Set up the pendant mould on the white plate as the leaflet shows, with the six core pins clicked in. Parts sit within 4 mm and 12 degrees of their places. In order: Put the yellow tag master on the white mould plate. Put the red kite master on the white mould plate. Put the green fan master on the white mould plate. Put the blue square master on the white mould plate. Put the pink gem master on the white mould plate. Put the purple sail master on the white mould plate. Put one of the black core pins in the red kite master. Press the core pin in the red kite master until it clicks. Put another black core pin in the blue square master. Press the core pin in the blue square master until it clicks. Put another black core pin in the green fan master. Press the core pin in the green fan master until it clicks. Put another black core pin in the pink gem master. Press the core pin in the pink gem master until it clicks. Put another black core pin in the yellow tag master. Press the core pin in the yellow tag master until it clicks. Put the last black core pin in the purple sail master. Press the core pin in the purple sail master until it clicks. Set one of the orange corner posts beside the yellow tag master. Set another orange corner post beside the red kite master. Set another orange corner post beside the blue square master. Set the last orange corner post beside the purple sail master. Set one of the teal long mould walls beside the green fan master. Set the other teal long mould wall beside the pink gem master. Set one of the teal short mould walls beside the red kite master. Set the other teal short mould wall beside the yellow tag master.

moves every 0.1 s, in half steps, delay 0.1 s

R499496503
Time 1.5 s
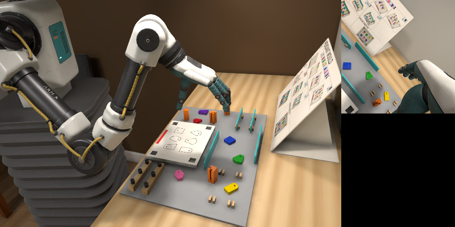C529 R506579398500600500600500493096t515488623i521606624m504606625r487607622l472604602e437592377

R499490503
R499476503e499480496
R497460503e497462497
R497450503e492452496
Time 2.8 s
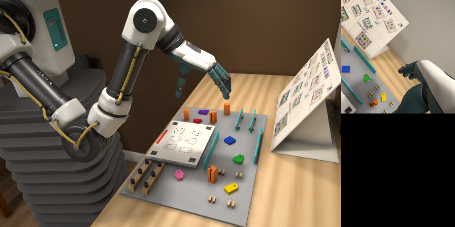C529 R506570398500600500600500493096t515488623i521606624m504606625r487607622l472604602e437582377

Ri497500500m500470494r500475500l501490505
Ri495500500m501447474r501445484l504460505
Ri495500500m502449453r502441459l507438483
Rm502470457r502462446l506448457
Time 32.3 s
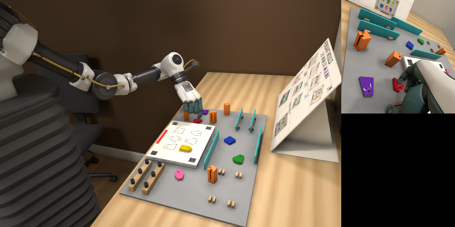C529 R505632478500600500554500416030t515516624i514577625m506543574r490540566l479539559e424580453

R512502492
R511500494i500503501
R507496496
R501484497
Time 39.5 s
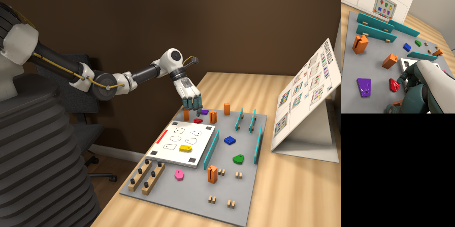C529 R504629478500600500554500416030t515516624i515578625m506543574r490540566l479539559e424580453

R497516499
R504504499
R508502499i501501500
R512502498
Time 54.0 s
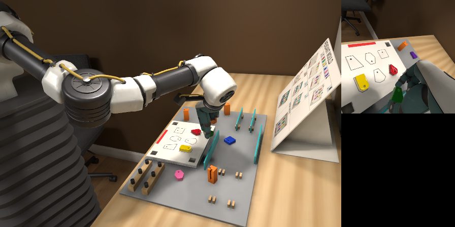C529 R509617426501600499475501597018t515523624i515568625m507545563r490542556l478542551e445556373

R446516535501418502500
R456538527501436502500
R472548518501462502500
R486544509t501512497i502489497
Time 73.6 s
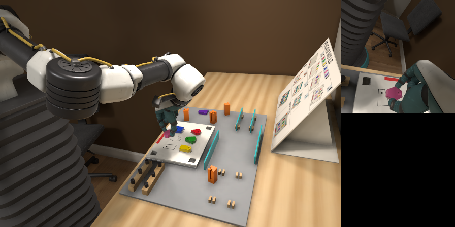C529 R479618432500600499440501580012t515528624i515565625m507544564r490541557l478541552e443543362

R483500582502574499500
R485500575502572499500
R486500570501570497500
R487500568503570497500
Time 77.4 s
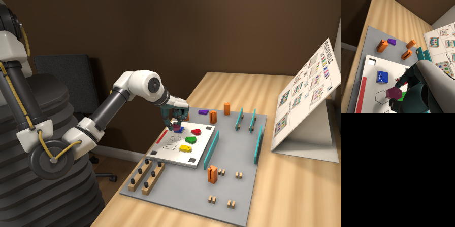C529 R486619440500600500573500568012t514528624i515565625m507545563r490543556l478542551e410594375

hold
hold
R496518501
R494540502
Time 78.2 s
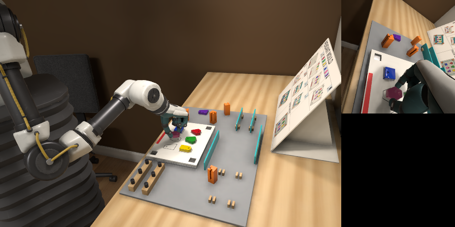C529 R485627440500600499573500568012t514528624i515565625m507545563r490543556l478542551e405596377

hold
hold
R498506501502502499500
R498512501
R498510501500502500500
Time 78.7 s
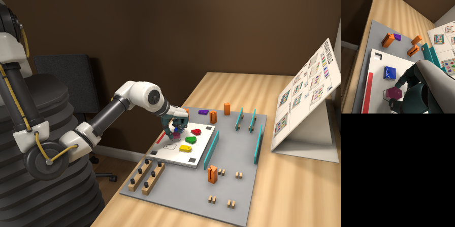C529 R485628440500600500573500568012t514528624i515565625m507545563r490543556l478542551e405596377

hold
Rt502512497i502487496
hold
hold
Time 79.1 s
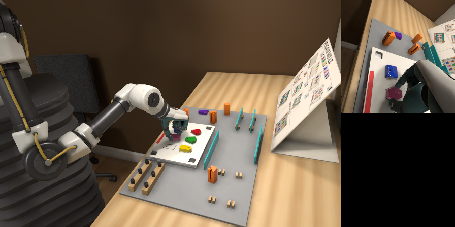C529 R485629440500600500574500567012t514528624i515565625m507545563r490543556l478542551e404597378

Rt500506499i501494499
Rt499500500i500501500
Rt499498500i500502500
Rt500496500i500504500
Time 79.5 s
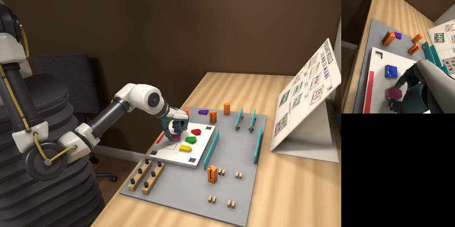C529 R485629440500600500574500567014t515527624i515566626m507545563r490543556l478542551e404597378

Rt500495500i500506500m500499503r500499502l500499501
Rm500499506r500500504l501498505
Rt501498500i500503500r500499504l500499503
Rm500500506r500497504l501498506
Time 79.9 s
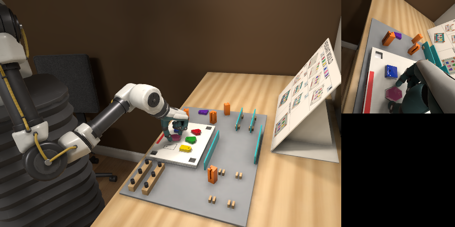C529 R485629440500600500574500567021t514522624i515572626m507544566r490542558l478541552e404597378

Rm500500505r500498504
Rm500499505r500498504
Rr500500502l500500502
Rr500500502
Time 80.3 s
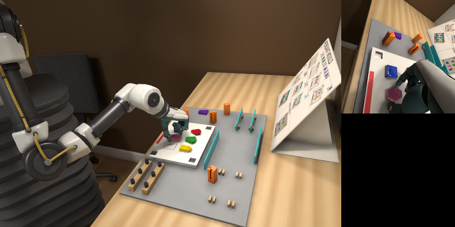C529 R485629440500600500574500567022t515522624i515573626m507544573r490540563l479539558e404597378

Ri500499500
R499492503r500500502
R499464503
R506436511500498500500
R527436542500488500500
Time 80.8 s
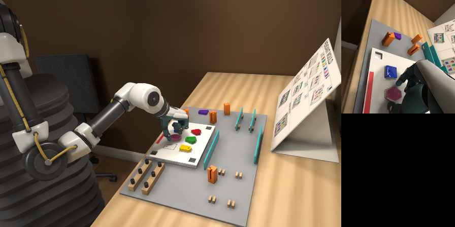C529 R485627440500600500574500567021t515522624i515572626m507543574r490540566l478539559e405596377

R548454579501476502500
R564478609501466502500
R572492619500462500500
R572502621500462500500
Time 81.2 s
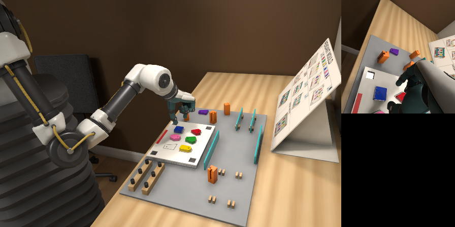C529 R493618452499600500564500577021t515522624i515572626m507543574r490540566l478539559e416597393

R571502616499464498500
R566500609499464498500
R561500600501468497500
R548498581501474497500
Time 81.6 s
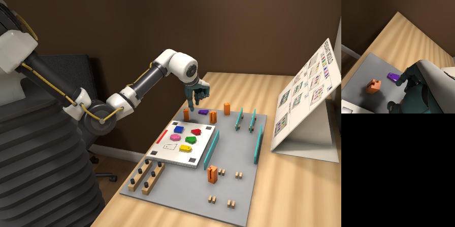C529 R507619476499600500542501591021t515522624i515572626m507543574r490540566l478539559e430589419

R535498560502480499500
R519498532
hold
hold
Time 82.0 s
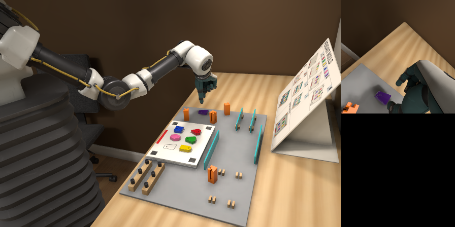C529 R515619489499600500528500596021t515522624i515572626m507543574r490540566l478539559e440578431

R496496499499500498500
hold
hold
R497518499
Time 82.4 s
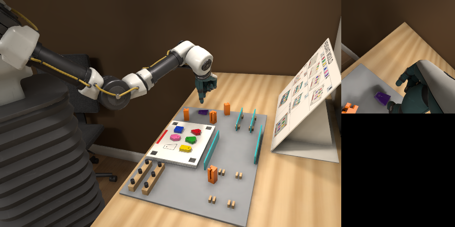C529 R515619489500600500528500596021t515522624i515572626m507543574r490540566l478539559e439579432

R497538499
R497556497
R497554499
R496548499
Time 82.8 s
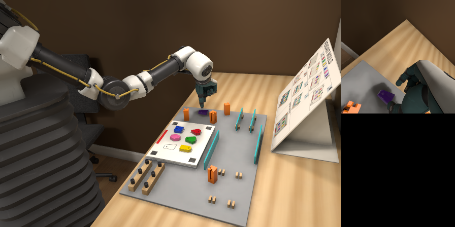C529 R515626488499600500528500596021t515522624i515572626m507543574r490540566l478539559e439579431

R496536501
R498518501
hold
hold
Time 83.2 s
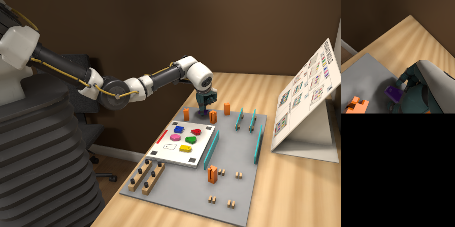C529 R515634488499600500528500596021t515522624i515572626m507543574r490540566l478539559e439579432

hold
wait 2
R495496497
hold
hold
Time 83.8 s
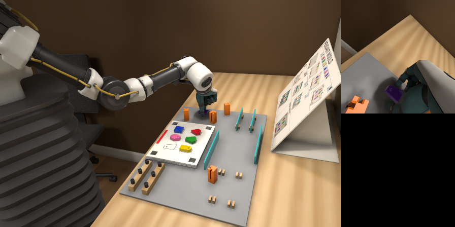C529 R515634488500600500528500596021t515522624i515572626m507543574r490540566l478539559e439579432

hold
Rt500504500i500494500
hold
Rt500504500i500494500
Rt500504500i500494500
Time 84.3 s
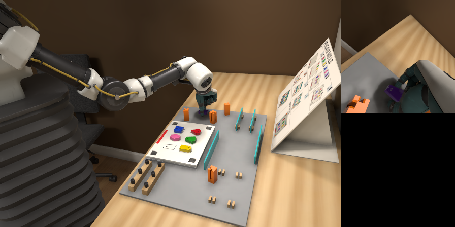C529 R515634488500600500529500596015t515525624i515567626m507543574r490540566l478539559e439579431

Ri501494500
Rt500504500i501493499
Rt500501500i501496499
R497496499t500506499i500493498m500500499r500501498l500500499
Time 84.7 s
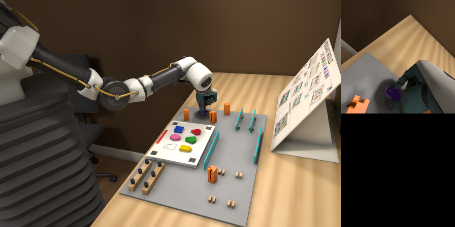C529 R515634488500600500528500596011t515527625i516562626m507543574r490540566l478539559e439579431

Rt501511497i501490497m500500497r500500497l501500497
Rt501512497i501489497r500500497
R498492501t501513496i502488496m500500497r500500497l501501497
R498466501i502487496m500500497r500500497
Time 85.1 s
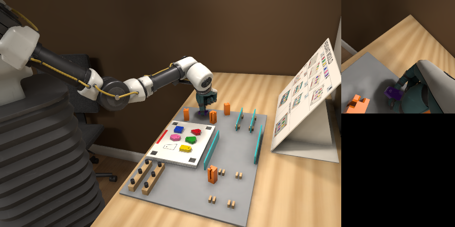C529 R515634488500600500528500596009t515528624i515561626m507543571r490540563l479539557e439579431

R494436500m500500497r500500497l500500498
R478416492499496498500t501513497m500500497r500500497l500500498
R456418481500490500500i502487496m500500497r500500497l500500498
R425444466500482500500m500500497l500501498
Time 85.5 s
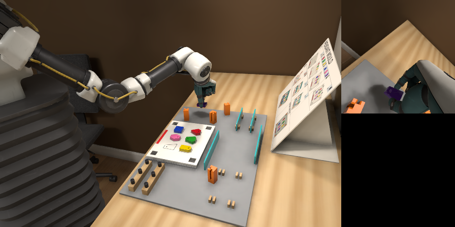C529 R513622487500600500527500596009t515528624i515561626m507543568r490540560l479540554e438581430

R401478455500474500500m500500497r500501498l500501498
R396500453498472501500
R403502457499474503500m500501498l500501499
R423502467499480503500r499501499l500501499
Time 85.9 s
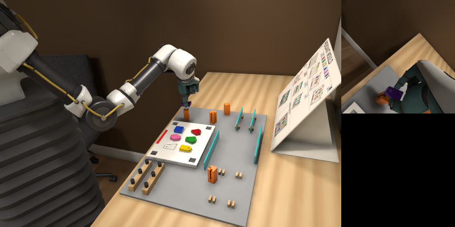C529 R495618479501600500511500599009t515528624i515561626m507543564r491541557l478541552e429590421

R444502477501486502500
R469500489501492502500
R486498496m499501499r500501499
hold
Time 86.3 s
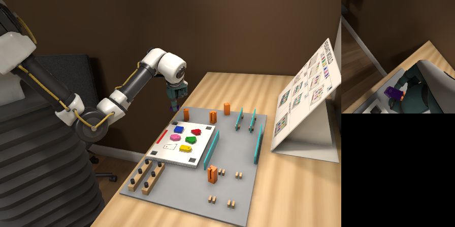C529 R486618474500600500503500600010t515528624i515561626m507544563r490541557l478542551e422594414

hold
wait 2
B498498497
B490494488
B480488476
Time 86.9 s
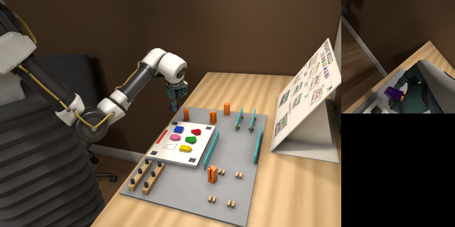C529 R486619474500600500503500600010t515528624i515561626m506545563r490542556l478542551e422594413

B472482466
B467479460
B465478459
B468481463
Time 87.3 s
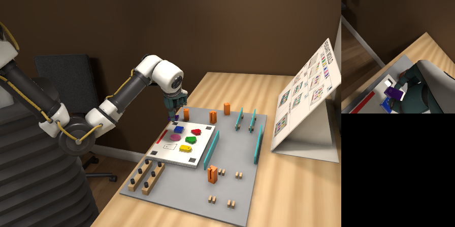C529 R484618450500600500512500599010t515528624i515561626m506545563r490542556l478542551e415595395

B476485471
B486491482
hold
hold
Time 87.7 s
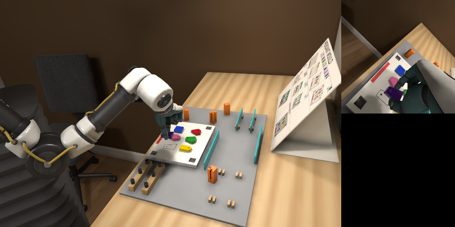C529 R479618427500600500521500598010t515528624i515561626m506545563r490542556l478542551e407594380

hold
hold
hold
hold
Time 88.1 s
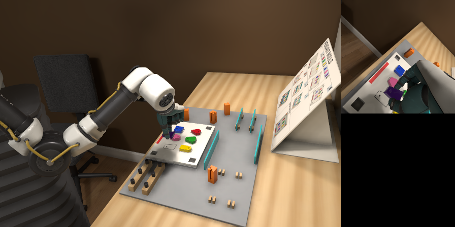C529 R480619429500600500521500598010t515528624i515561626m506545563r490542556l478542551e407594380

hold
hold
hold
R500518506
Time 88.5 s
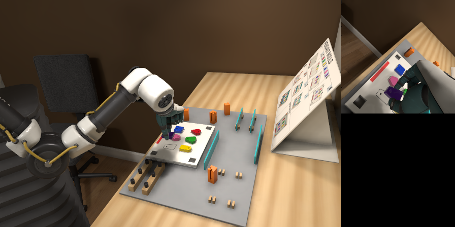C529 R480618428500600500521500598010t515528624i515561626m506545563r490542556l478542551e407594380

R499540511
R499548509
R497538505
R498520501
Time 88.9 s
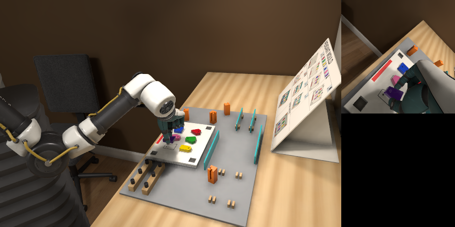C529 R480625429500600500521500598010t515528624i515561626m506545563r490542556l478542551e405595381

hold
hold
hold
R498504501500498500500
R497510499500496500500
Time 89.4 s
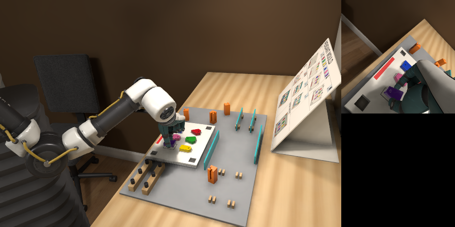C529 R480628429500600500521500598010t515528624i515561626m506545563r490542556l478542551e405595381

hold
hold
hold
Rt501510498i501490497r500501500
Rt500503499i500497499
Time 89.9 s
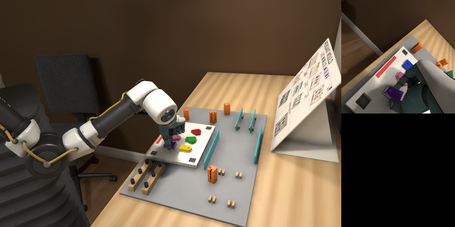C529 R480629429500600500519500598010t515528624i515561626m506545563r490542556l478542551e405595381

Rt500499500i500501500r500499500
Rt500497500i500503500r500499500
Rt500495500i500505500
Rt500494500i500508500m500498504r500500503l500498504
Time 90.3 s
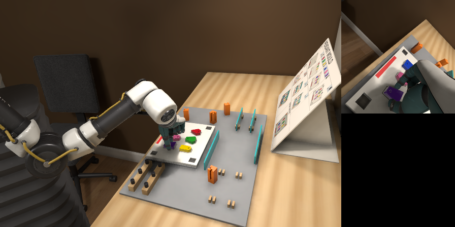C529 R480629429500600500519500598014t515526624i515564626m506545563r490542556l478542551e405595381

Rt500498500i500506500m500499504r500499504l500499503
Rt500501500m500500506r500499507l501498506
Rm500500506l500500503
Rm500501504r500500504l500500503
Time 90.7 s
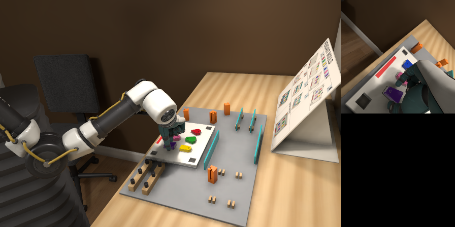C529 R480629429500600500519500598020t515523624i515571626m506544568r490541562l479540556e405595381

Ri500499500m500500502l500500502
Rm500500502r500500502
Rm500500502
Rm500500502l501500501
R498486501m500500502
R498466501l500499501
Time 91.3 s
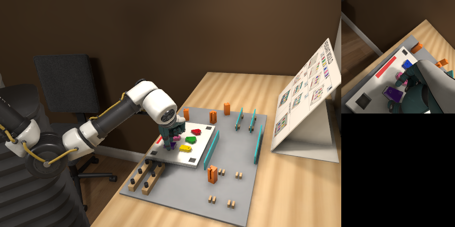C529 R480629429500600500519500598019t515524624i515570626m506544572r490541565l478540559e405595381

R498448501
R496442501
R496454501
R499472503
